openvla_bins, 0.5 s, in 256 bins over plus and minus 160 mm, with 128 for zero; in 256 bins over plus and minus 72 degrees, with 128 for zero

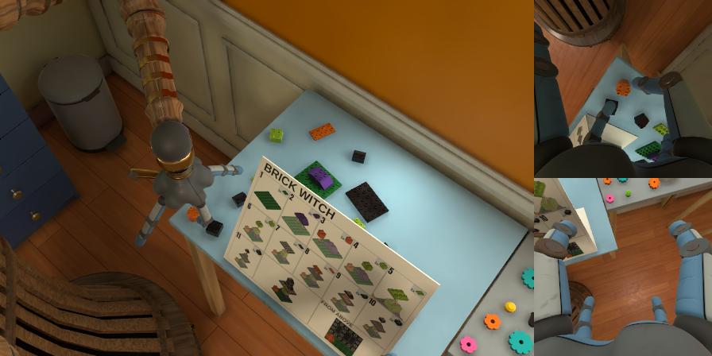R 188 407 872, 47 27 84, -14 96 -22, 195, tips 0 -110 179, 109 0 179, 0 109 179, -109 0 179. L -181 72 1298, 2 50 86, -64 -65 40, 52, tips 0 36 179, 144 0 159, 0 -35 179, -146 0 158. Base. Camera 1198, -2 -51 -86

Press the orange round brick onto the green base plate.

128 128 128 128 128 128 255 128 128 128 128 128 128 128 128 128 128 128 128 128 136 142 128 128 128 44 128 123 128 128 128 128 128 135 128 128 128 128 128 128 128
